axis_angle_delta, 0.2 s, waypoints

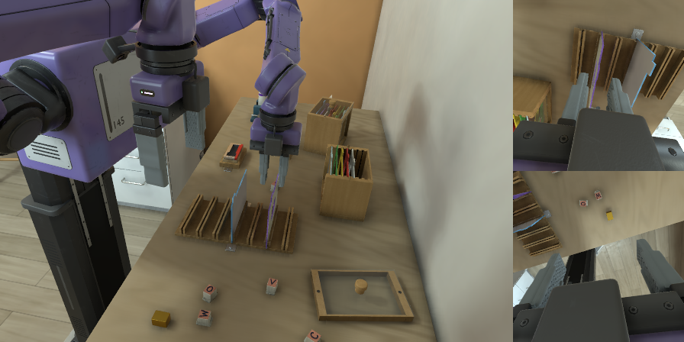R 361 -224 340, 0 0 -100, 0 -100 0, 94. L 435 16 178, 0 0 -100, -99 -15 0, 28. Base. Camera 597 -599 593, -26 80 -53, 94 33 4

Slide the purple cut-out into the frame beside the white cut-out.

left position: 0.0 0.0 -1.4
